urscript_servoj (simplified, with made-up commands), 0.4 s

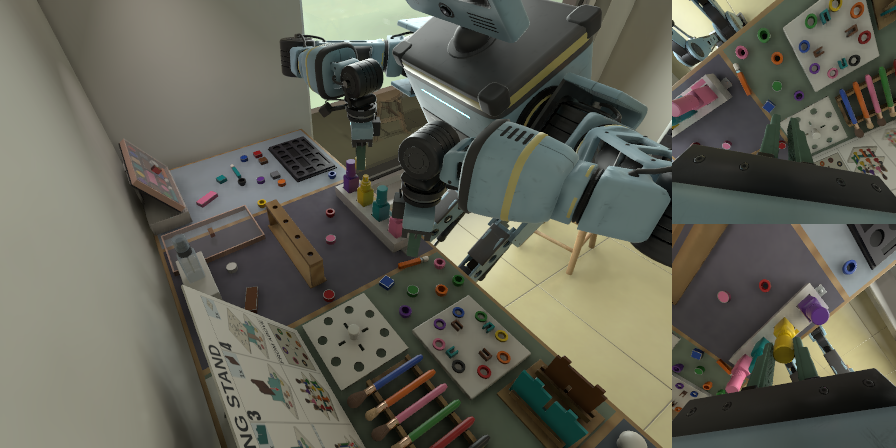R joints 124 27 -82 128 97 -96 127, 352 -72 163, 0 0 -100, -42 -91 0, 26. L joints 146 57 -107 127 -77 85 28, 410 243 172, 0 0 -100, 64 77 0, 12. Torso joints 348. Base. Camera 728 602 666, -30 -67 -68, -90 43 -3
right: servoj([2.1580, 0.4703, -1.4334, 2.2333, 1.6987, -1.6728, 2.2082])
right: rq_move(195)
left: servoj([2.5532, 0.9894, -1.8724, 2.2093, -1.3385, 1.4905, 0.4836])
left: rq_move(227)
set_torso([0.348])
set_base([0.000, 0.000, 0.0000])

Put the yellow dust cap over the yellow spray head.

right: servoj([2.1379, 0.4394, -1.4521, 2.2555, 1.6729, -1.6549, 2.2577])
right: rq_move(213)
left: servoj([2.5536, 0.9903, -1.8719, 2.2102, -1.3384, 1.4903, 0.4836])
